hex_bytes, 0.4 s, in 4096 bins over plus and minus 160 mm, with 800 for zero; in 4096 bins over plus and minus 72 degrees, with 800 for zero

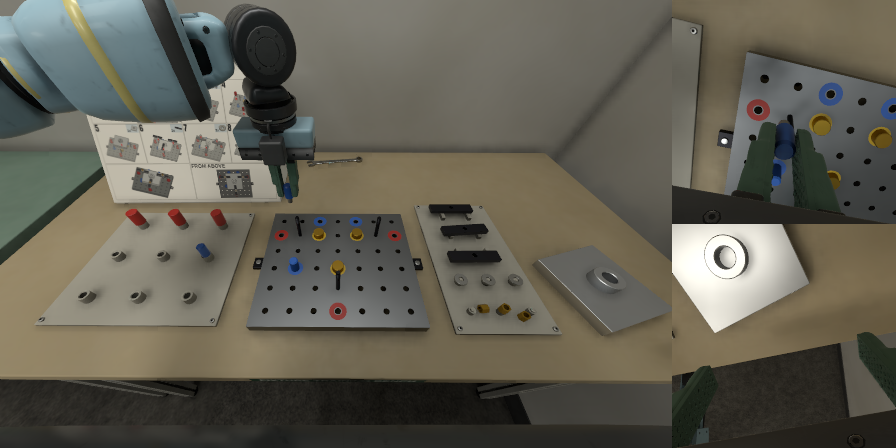R 522 248 108, 0 100 -1, 100 0 0, 110. L -89 263 324, 0 100 -1, 100 0 0, 15. Base. Head 0 48. Camera 384, 0 74 67, 100 0 0

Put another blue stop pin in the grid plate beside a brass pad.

8008008008008008000008A5A46972800800800EE5800800800800800
